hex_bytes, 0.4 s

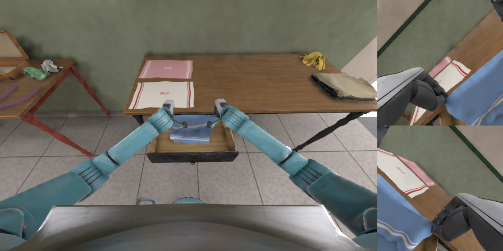R 146 505 438, -1 94 33, -3 -33 94, 0, tips 15 31 124, 21 45 124, 4 43 124. L -89 505 430, -1 95 33, 3 33 -94, 0, tips 13 -42 123, 22 -47 124, 5 -43 123. Base. Head 0 55. Camera 1401, 0 82 57, 100 0 0

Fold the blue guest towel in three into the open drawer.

7FA88A90E7EB7FE801FFF80080080080080080080080080080977490D81A7F87FEFFF800800800800800800800800800800800800800800
